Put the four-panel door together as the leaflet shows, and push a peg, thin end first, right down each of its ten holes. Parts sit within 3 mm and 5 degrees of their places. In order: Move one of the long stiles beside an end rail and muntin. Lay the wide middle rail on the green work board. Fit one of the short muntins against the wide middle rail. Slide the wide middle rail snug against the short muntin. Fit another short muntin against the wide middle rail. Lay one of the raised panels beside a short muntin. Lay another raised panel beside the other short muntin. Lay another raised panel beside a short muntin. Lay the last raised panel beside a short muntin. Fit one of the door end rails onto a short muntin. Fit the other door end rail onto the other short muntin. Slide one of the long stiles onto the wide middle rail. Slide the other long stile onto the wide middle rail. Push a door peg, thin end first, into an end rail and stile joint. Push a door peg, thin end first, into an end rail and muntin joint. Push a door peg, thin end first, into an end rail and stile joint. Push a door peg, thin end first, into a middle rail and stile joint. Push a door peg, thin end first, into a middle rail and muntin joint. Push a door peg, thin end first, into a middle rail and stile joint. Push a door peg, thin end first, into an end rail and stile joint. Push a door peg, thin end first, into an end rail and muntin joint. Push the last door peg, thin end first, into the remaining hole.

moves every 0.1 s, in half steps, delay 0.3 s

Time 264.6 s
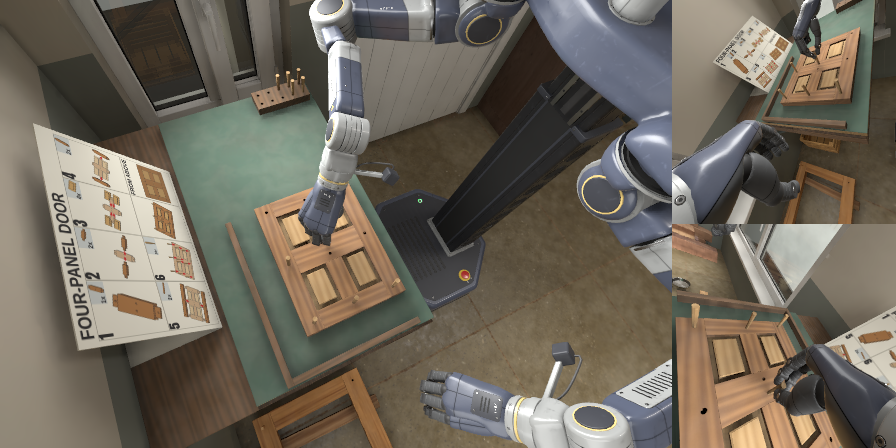C567 R513684321502600496461497408000t516539624i524557626m506551625r490541561l479539555e515638426 L566671243500600500594500465045t514483625i521422626m504423626r487422622l472420609e664623253

Rt500501500i500499500l500499500
Rt500499500i500501500m500501500l500501500
Rt500498500i500502500m500503500l500501500
Rt500496500i500504500m500504500
Rt500495500i500504500m500505500
Rt500492500i500507500m500511500r500500502l500500502
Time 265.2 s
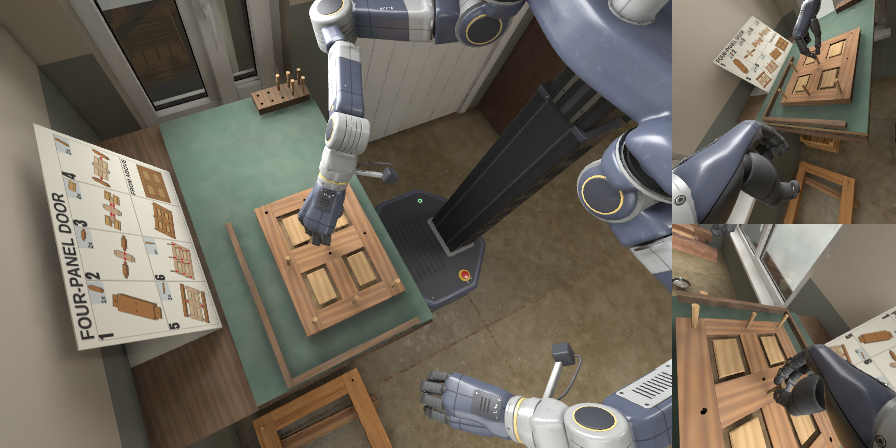C567 R513684321502600496461497408001t515539624i524558626m506552625r490542561l479539555e515638426 L566671243500600500594500465045t514483625i521422626m504423626r487422622l472420609e664623253

Ri500504500l501499502
Rr500500502l501499503
Rr500500502l500500502
Rr500500502
